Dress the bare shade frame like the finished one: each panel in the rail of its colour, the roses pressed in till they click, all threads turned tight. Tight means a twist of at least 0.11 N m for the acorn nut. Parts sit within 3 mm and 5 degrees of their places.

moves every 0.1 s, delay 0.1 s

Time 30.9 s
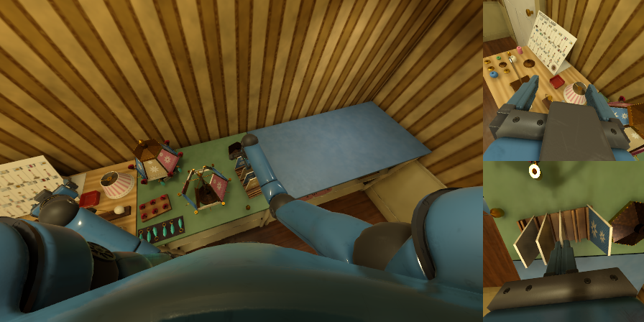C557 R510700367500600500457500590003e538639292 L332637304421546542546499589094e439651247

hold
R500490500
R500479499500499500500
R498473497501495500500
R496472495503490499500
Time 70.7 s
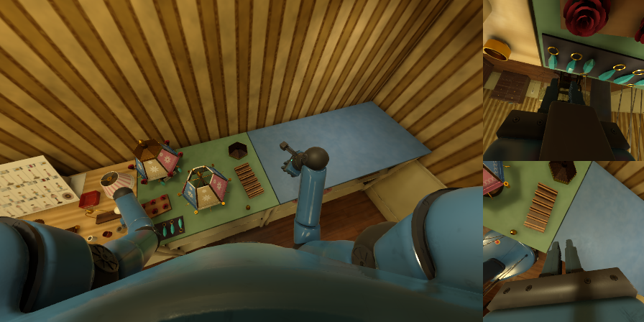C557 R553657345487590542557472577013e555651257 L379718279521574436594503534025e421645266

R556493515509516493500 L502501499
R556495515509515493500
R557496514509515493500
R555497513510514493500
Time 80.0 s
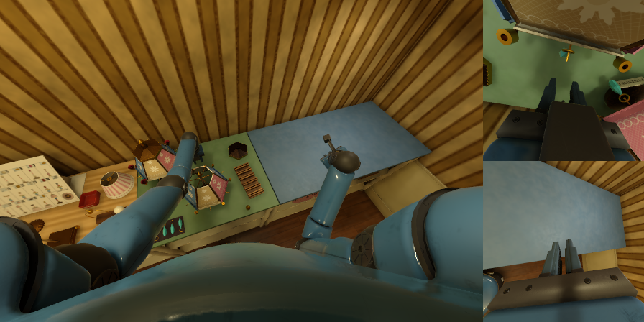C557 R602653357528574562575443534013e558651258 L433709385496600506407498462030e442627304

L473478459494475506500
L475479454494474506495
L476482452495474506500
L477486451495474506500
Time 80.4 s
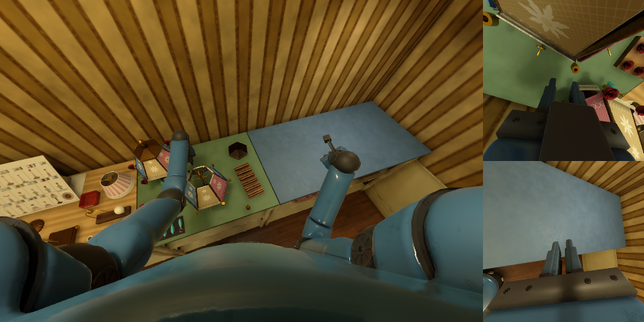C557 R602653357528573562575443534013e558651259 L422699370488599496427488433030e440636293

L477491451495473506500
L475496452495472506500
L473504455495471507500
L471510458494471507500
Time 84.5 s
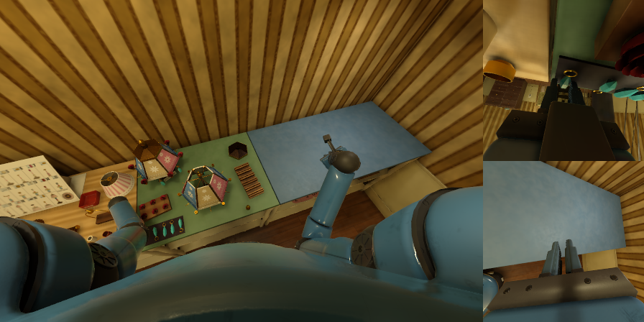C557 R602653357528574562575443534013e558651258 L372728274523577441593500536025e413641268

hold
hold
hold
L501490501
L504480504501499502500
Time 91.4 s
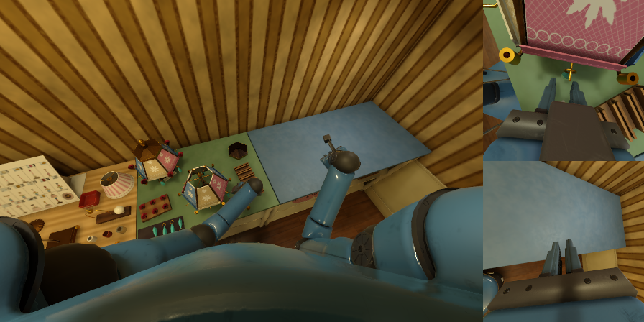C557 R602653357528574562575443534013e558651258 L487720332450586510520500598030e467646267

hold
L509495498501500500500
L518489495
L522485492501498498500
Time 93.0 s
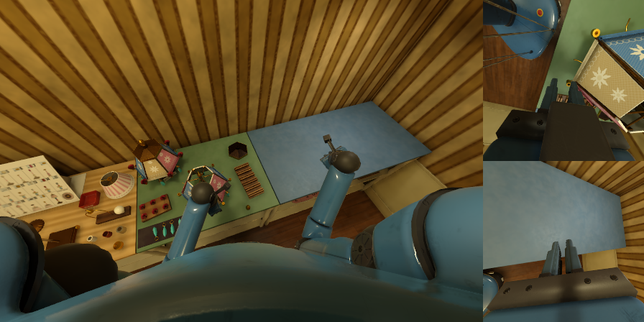C557 R602653357527573562575443534013e558651258 L469684305507599508448497585025e442651229

L454480506505481490500
L453487515507481491500
L452496522508482492500
L453504527510484493500
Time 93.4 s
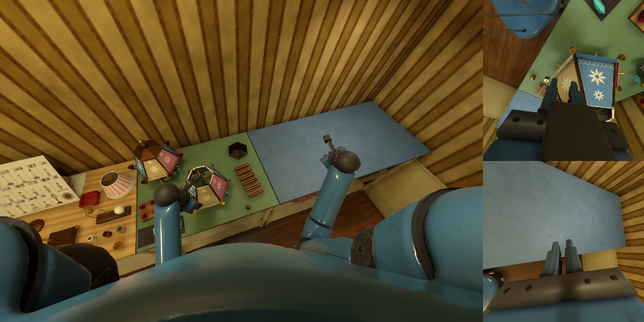C557 R602653357527573562575443534013e558651259 L449677309518596521426500567025e448650223

L454510530511485494500
L455513531511486494500
L455515530511486495500
L455517529512487496500
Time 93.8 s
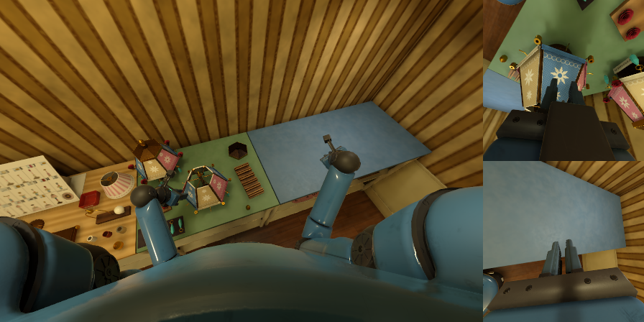C557 R602653357527574562575443534013e558651258 L430681322522589539413499549025e453651229

L455518528513487496500
L454519527515487495500
L454519526516487495500
L455519523517485495500
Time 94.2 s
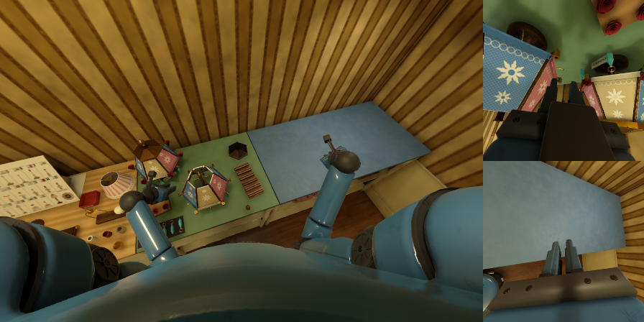C557 R602653357527574562575443534013e558651258 L411689334519577560405499532025e451651237

L458519520518485496500
L467516513515487497500
L477511508511490497500
L488506504506494499500
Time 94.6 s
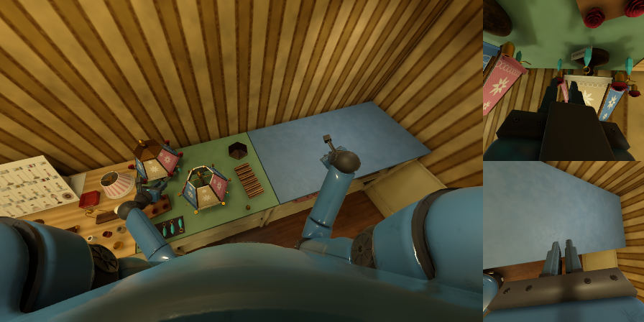C557 R602653357528574562575443534013e558651258 L396696341510560579401500513025e449652241

L496502501
L499500499
hold
hold
hold
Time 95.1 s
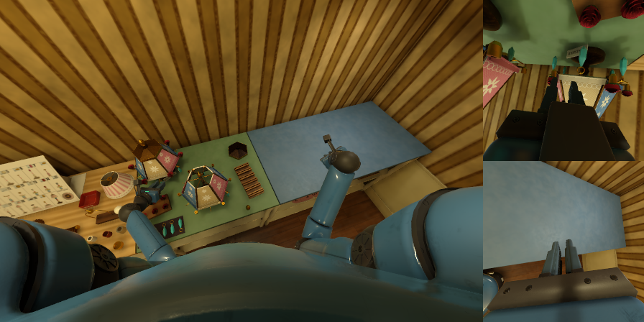C557 R602653357528574562575443534013e558651258 L393697342508557582400500509025e448652241

B500499503
L500500500 B500494512
B500486526
B501478541
L503499500500500500500 B502471553
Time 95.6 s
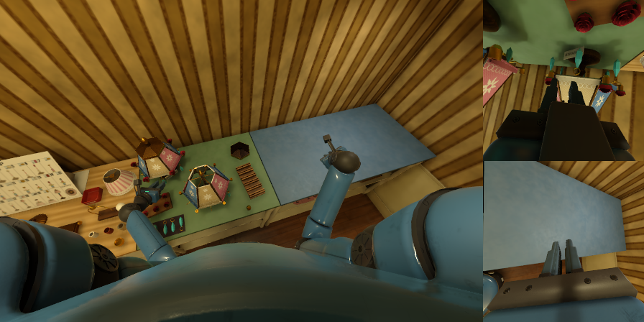C557 R603652357528573562575443534013e559651258 L394697342508557581400500509025e449652241

B502466562
B502463568
B502463571
L499500500 B503463571
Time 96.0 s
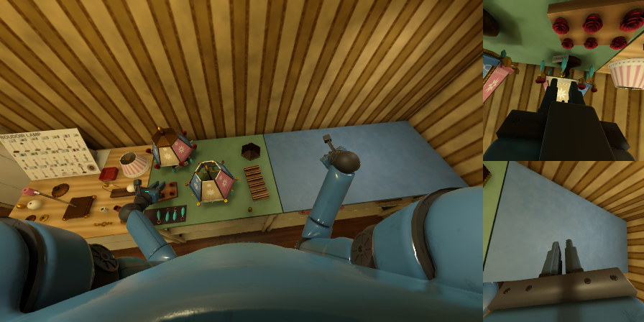C557 R602653357527573562575443534013e558651259 L393697342508557581400500509025e448652241

B503465568
B502468562
B501473552
B501479540
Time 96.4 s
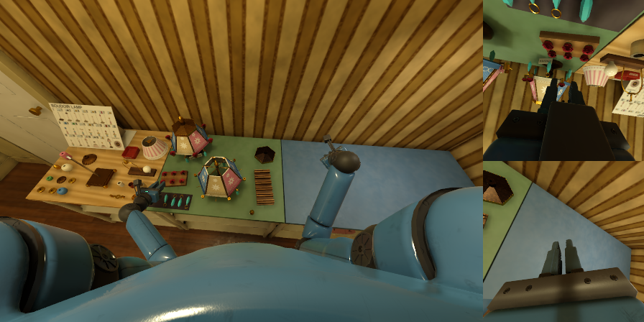C557 R602653357528574562575443534013e559651260 L393697342508557582400500509025e449652240

B501486527
B500494513
hold
hold
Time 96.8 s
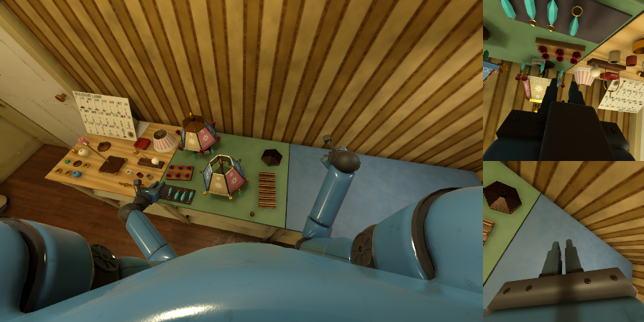C557 R602653357527574562575444534013e557651258 L393697342508557581400500509025e447652241

hold
hold
hold
hold
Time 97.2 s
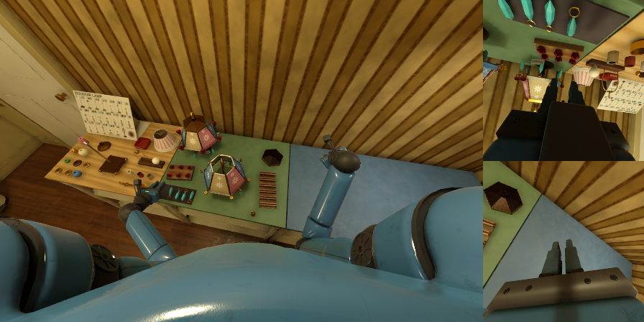C557 R602653357528573562575443534013e559651259 L394697342508557581400500509025e449652241

hold
hold
hold
R500501500 L500501500
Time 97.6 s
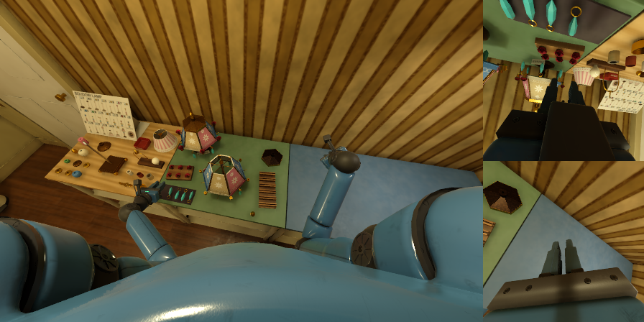C557 R602653357527574562575443534013e558651258 L393697342508558581400500509025e448652241

R500507500e500507500 L500507500e500507500
R500516500e500516500 L500515500e500516500
R500522500e500521499 L500521500e500521500
R500522500e500521499 L500523500e500521500
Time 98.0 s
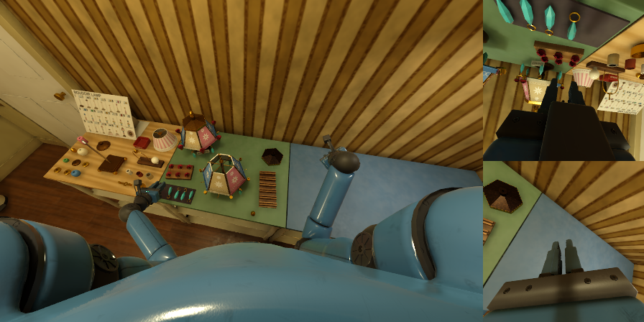C557 R602653357527574562575443534013e558651258 L393697342508557581400500509025e448652242

R500520500e500520500 L500521500e500520500
R500514500e501518502 L500514500e501518500
hold
hold
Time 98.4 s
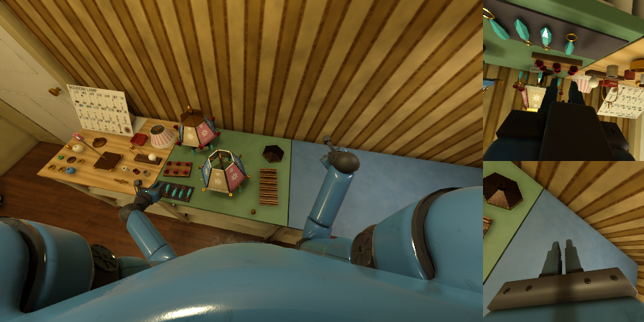C557 R602653357528574562575443534013e558651258 L393697342508557581400500509025e448652241

hold
R500501499
hold
L500503500
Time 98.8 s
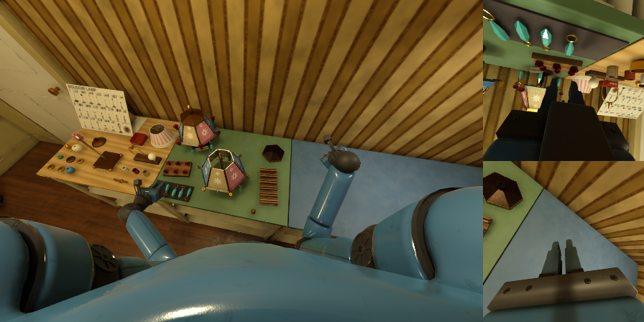C557 R602653357528573562575443534013e558651258 L393697342508557581400500509025e448652241

L499512500
L499521500
L499523500
L499519500
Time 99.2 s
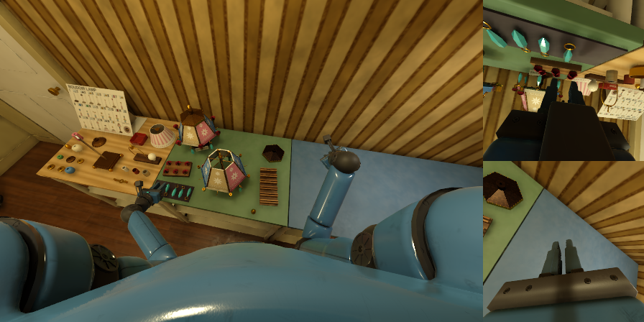C557 R602653357528574562575443534013e558651258 L393702342508557581400500509025e447652242

L499510500
hold
hold
L501501500
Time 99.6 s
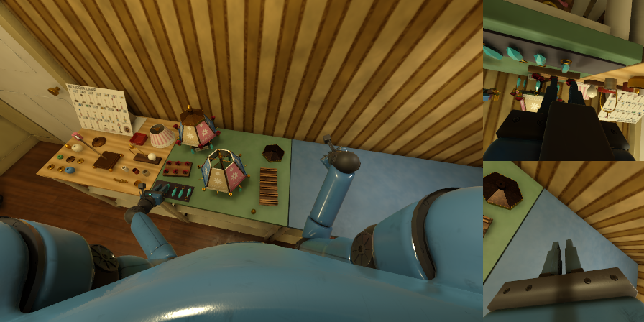C557 R602653357528574562575443534013e558651258 L393707342508557582400500509025e446652243

L502506504500498500500
L502510509500496500500
L502512509500496500500
L501513506
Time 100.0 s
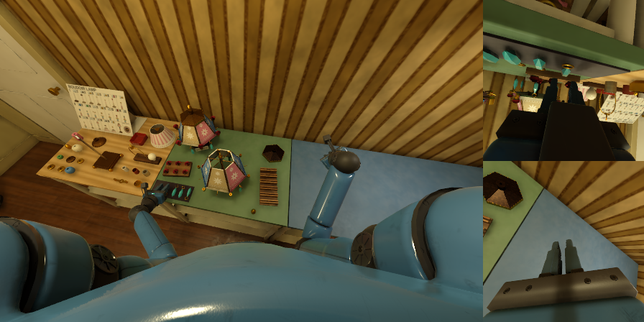C557 R602653357528574562575443534013e558651258 L394710344505557582400500506025e446652243

L500512505
L500509504
L500505502
L500502500
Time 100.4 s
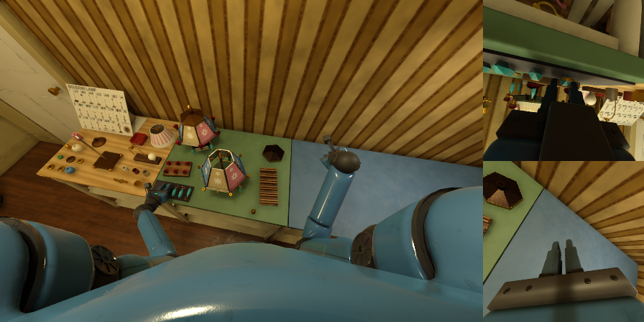C557 R602653357528574562575443534013e558651258 L394715346504557582400500505025e444652245

hold
L500500500500500500487
hold
hold
hold
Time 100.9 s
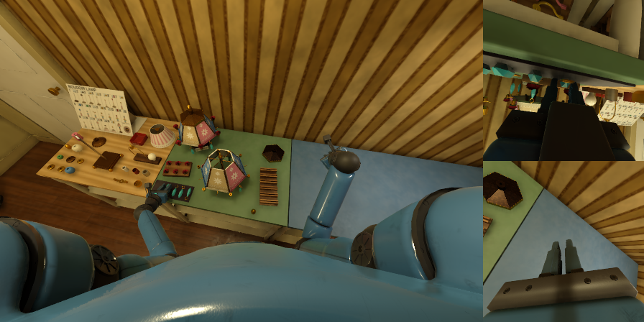C557 R602653357528574562575443534013e558651258 L394715346504557582400500505023e444652246

hold
hold
L500499500500500500495
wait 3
L501489500
L503477503499502499500
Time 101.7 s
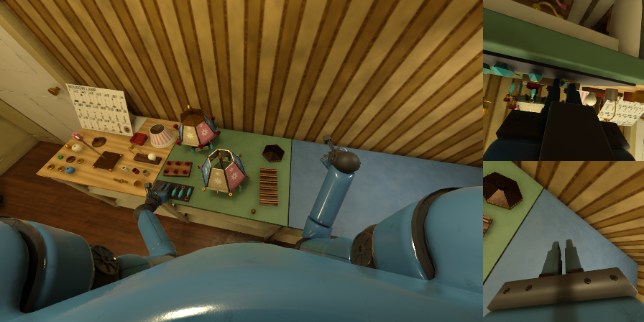C557 R602653357528574562575443534013e558651258 L394715346504557582400500505017e444652246

L510469511495509496500
L517465518491516493500
L520466520486519491500
L521469518481521491500
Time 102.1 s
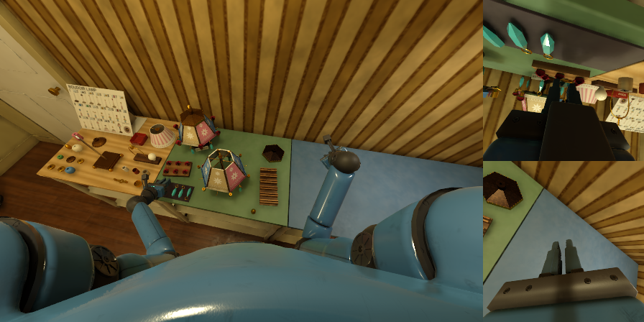C557 R602653357528573562575443534013e558651259 L398703351517562576402506517017e441651249

L520471517478521491500
L520474518477521492500
L524477524480522492500
L529481531484522492500
